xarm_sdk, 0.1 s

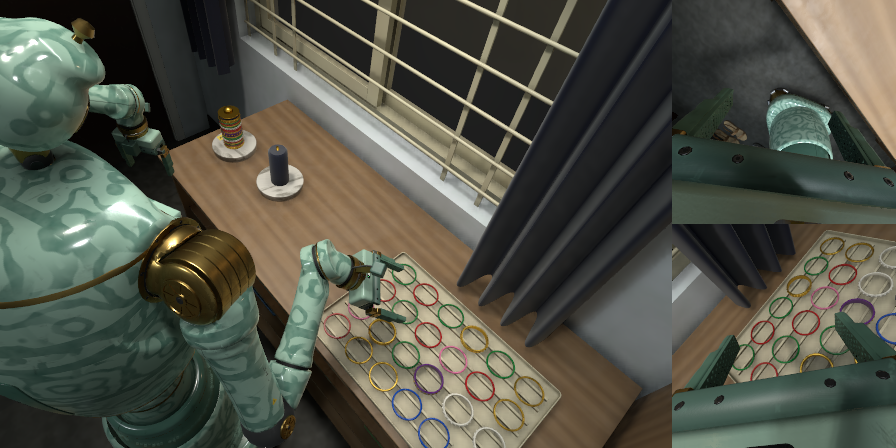R 349 -468 183, 37 -73 -57, -92 -38 -10, 110. L 423 279 166, 1 0 -100, 17 -98 0, 110. Base. Camera -132 -501 980, 58 23 -78, 42 -90 5
right.set_servo_cartesian([348.7, -467.9, 183.0, -169.7, -54.5, -76.0])
right.set_gripper_position(850)
left.set_servo_cartesian([422.8, 279.4, 165.6, -180.0, -0.5, 10.0])
left.set_gripper_position(850)
base.move(0.0, 0.0, 0.0)

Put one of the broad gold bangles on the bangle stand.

right.set_servo_cartesian([328.9, -466.9, 161.2, -177.2, -49.7, -73.8])
left.set_servo_cartesian([422.8, 279.4, 165.4, -180.0, -0.5, 10.0])
